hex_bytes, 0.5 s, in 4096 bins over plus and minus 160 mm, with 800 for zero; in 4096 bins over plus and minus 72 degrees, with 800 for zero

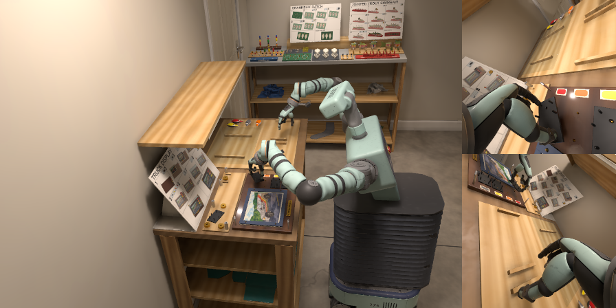R 192 975 1803, 0 100 0, -92 0 -38, 42, tips 13 2 105, 12 76 106, 5 37 62. L 14 1014 1440, -1 100 -1, 69 0 -73, 34, tips 13 -7 105, 13 -71 105, 5 -37 57. Base. Camera 1085, -5 53 85, 100 10 0

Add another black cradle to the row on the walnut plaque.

8008008008008008007B58008008008008008008008008009458F48638027FCACBC09800800800800800800800800800800800800
